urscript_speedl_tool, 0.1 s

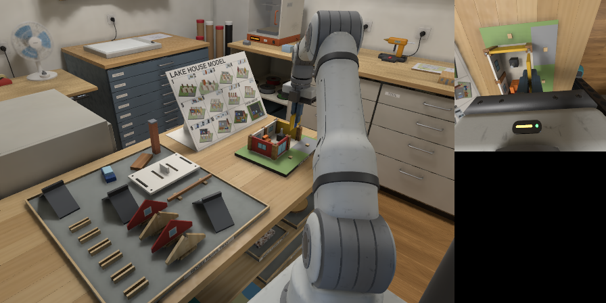R 245 465 989, -1 100 0, 77 0 -63, 5. Base. Camera 585, 0 52 85, 100 -1 0

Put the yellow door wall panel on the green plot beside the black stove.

speedl(in_tool([0.000, 0.001, 0.005, 0.00, 0.00, 0.00]), a=5)
rq_move(254)
set_base([0.000, 0.000, 0.00])
